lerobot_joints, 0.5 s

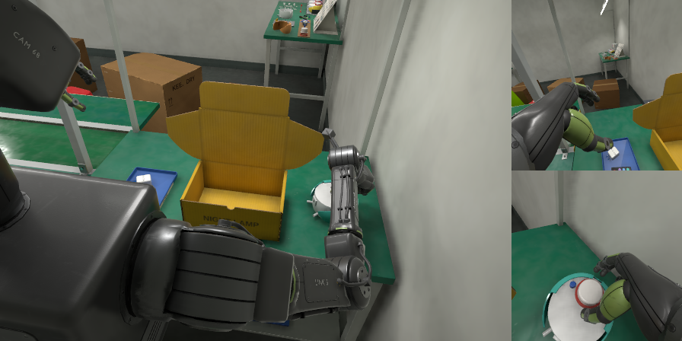R joints 33 36 -10 78 14 -75 66, 603 -463 90, 28 17 -94, 50 -86 -1, 72, tips 15 4 124, 24 90 126, 6 90 125, -10 40 66, -22 39 59. L joints 51 58 -21 132 54 -79 70, 480 205 378, 40 -46 -79, -92 -20 -34, 72, tips 15 -3 125, 24 -90 126, 6 -91 125, -10 -40 66, -21 -39 60. Torso joints 442. Base. Camera -164 -284 716, 78 10 -62, 15 -99 4
{"right_j1.pos": 33.4, "right_j2.pos": 36.4, "right_j3.pos": -9.8, "right_j4.pos": 78.2, "right_j5.pos": 13.9, "right_j6.pos": -74.8, "right_j7.pos": 66.4, "right_grip.pos": 75, "right_thumb_x.pos": 15.1, "right_thumb_y.pos": 3.8, "right_thumb_z.pos": 124.1, "right_index_x.pos": 24.1, "right_index_y.pos": 90.2, "right_index_z.pos": 125.5, "right_middle_x.pos": 6.0, "right_middle_y.pos": 90.5, "right_middle_z.pos": 124.8, "right_ring_x.pos": -10.0, "right_ring_y.pos": 40.0, "right_ring_z.pos": 66.1, "right_little_x.pos": -21.8, "right_little_y.pos": 39.0, "right_little_z.pos": 59.4, "left_j1.pos": 51.3, "left_j2.pos": 57.5, "left_j3.pos": -20.7, "left_j4.pos": 131.5, "left_j5.pos": 54.3, "left_j6.pos": -78.5, "left_j7.pos": 70.2, "left_grip.pos": 75, "left_thumb_x.pos": 15.1, "left_thumb_y.pos": -3.3, "left_thumb_z.pos": 124.9, "left_index_x.pos": 23.7, "left_index_y.pos": -90.2, "left_index_z.pos": 125.5, "left_middle_x.pos": 5.8, "left_middle_y.pos": -90.6, "left_middle_z.pos": 125.3, "left_ring_x.pos": -9.6, "left_ring_y.pos": -40.0, "left_ring_z.pos": 66.3, "left_little_x.pos": -21.3, "left_little_y.pos": -39.0, "left_little_z.pos": 60.0, "t1.pos": 441.5, "forward.pos": 0.0, "left.pos": 0.0, "turn_left.pos": 0.0}

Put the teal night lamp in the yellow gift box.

{"right_j1.pos": 33.0, "right_j2.pos": 35.5, "right_j3.pos": -10.2, "right_j4.pos": 77.0, "right_j5.pos": 12.9, "right_j6.pos": -73.3, "right_j7.pos": 67.0, "right_grip.pos": 75, "right_thumb_x.pos": 15.2, "right_thumb_y.pos": 3.6, "right_thumb_z.pos": 124.1, "right_index_x.pos": 24.1, "right_index_y.pos": 90.3, "right_index_z.pos": 125.5, "right_middle_x.pos": 6.0, "right_middle_y.pos": 90.6, "right_middle_z.pos": 124.8, "right_ring_x.pos": -10.0, "right_ring_y.pos": 40.2, "right_ring_z.pos": 65.7, "right_little_x.pos": -21.2, "right_little_y.pos": 39.0, "right_little_z.pos": 58.8, "left_j1.pos": 51.3, "left_j2.pos": 57.6, "left_j3.pos": -20.7, "left_j4.pos": 131.6, "left_j5.pos": 54.4, "left_j6.pos": -78.5, "left_j7.pos": 70.2, "left_grip.pos": 76, "left_thumb_x.pos": 15.3, "left_thumb_y.pos": -3.0, "left_thumb_z.pos": 124.9, "left_index_x.pos": 24.0, "left_index_y.pos": -90.7, "left_index_z.pos": 125.5, "left_middle_x.pos": 5.8, "left_middle_y.pos": -90.8, "left_middle_z.pos": 125.3, "left_ring_x.pos": -9.7, "left_ring_y.pos": -40.4, "left_ring_z.pos": 66.2, "left_little_x.pos": -21.1, "left_little_y.pos": -39.0, "left_little_z.pos": 60.1, "t1.pos": 441.5, "forward.pos": 0.0, "left.pos": -0.1, "turn_left.pos": 0.0}
